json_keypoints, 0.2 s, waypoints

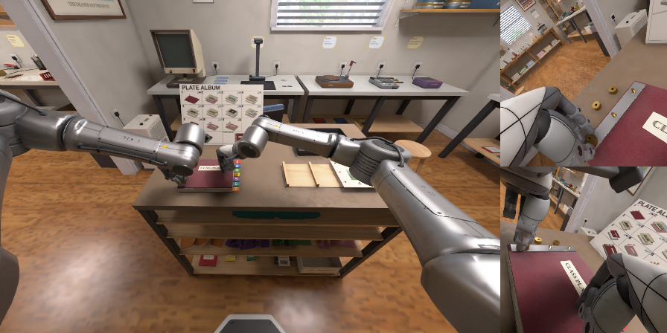R 637 110 44, 1 18 -98, 77 63 12, 0, tips 22 48 87, 18 53 135, 7 47 80, -11 44 72. L 578 267 54, 0 0 -100, -29 -96 0, 10, tips 16 -34 134, 27 -62 137, 6 -57 135, -11 -47 60. Base. Head 0 42. Camera 137 0 517, 74 0 -67, 0 -100 0
{"right": {"points": [636.5, 88.0, 161.5, 629.5, 103.8, 42.4, 644.9, 116.4, 44.8], "thumb": [22.5, 47.8, 86.8], "index": [18.4, 52.7, 134.7], "middle": [6.8, 47.0, 80.5], "ring": [-10.7, 43.6, 71.6]}, "left": {"points": [579.0, 267.2, 173.9, 574.2, 252.9, 53.9, 582.7, 281.2, 53.8], "thumb": [15.8, -33.9, 134.1], "index": [27.0, -62.5, 137.2], "middle": [6.4, -56.8, 135.0], "ring": [-10.6, -46.5, 60.4]}, "base": [0.0, 0.0, 0.000], "head": [0.001, 0.732]}

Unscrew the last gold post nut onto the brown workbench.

{"right": {"points": [636.5, 88.7, 152.7, 628.7, 103.5, 33.5, 644.1, 116.1, 35.7], "thumb": [22.1, 47.5, 87.4], "index": [16.4, 58.7, 136.7], "middle": [6.7, 46.8, 80.7], "ring": [-10.7, 43.5, 71.6]}, "left": {"points": [583.2, 265.1, 171.9, 575.0, 251.8, 51.9, 589.9, 278.3, 51.8], "thumb": [15.8, -32.5, 134.0], "index": [27.8, -61.6, 135.9], "middle": [6.5, -57.0, 134.7], "ring": [-10.6, -46.6, 60.4]}, "base": [0.0, 0.6, -0.001], "head": [0.003, 0.733]}
